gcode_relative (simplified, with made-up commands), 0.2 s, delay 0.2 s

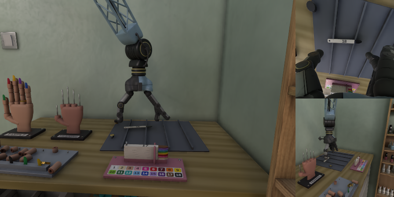R 589 -493 70, -1 0 -100, -5 -100 0, 132, tips 0 -79 176, 30 116 165, 0 77 178, -30 116 165. Base. Camera -134 -397 284, 97 -18 -18, -18 -98 0

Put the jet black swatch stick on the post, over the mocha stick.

G91 G1 X4.0 Y0.4 Z-6.5 A0.0 B0.0 C0.0 S133.2
M100 (index) 0.0 1.4 -0.4
